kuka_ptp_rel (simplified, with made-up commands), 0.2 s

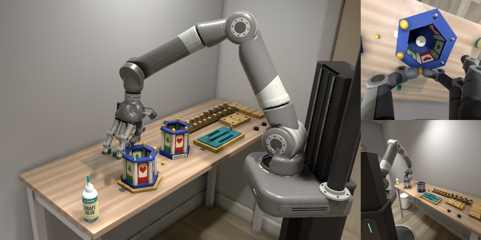R joints 44 25 28 100 -24 65 -88, 577 -178 136, 6 9 -99, 57 81 11, 6, tips 0 -16 158, 30 100 174, 0 13 160, -30 104 172. Torso joints 646. Base. Camera 524 1062 788, -10 -91 -40, -100 9 4

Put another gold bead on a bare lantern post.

PTP_REL {A1 0.06, A2 -0.23, A3 0.04, A4 -0.03, A5 0.03, A6 0.27, A7 -0.15}
GRIP(8.9)
SET_thumb({thumb_x 0.0, thumb_y -6.7, thumb_z 2.9})
SET_middle({middle_x 0.0, middle_y 9.4, middle_z 4.0})
SET_ring({ring_x 0.0, ring_y 1.3, ring_z -0.6})
